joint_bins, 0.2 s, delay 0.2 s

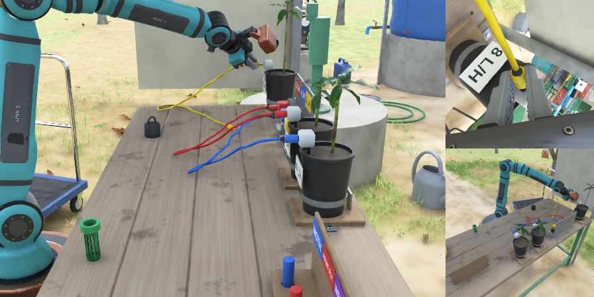R joints -29 6 101 35 23 17, 755 438 173, 57 57 -59, 0 71 70, 14. Camera 613 -1231 495, 2 94 -35, 100 -2 -1

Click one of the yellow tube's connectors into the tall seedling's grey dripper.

128 128 128 128 128 128 0
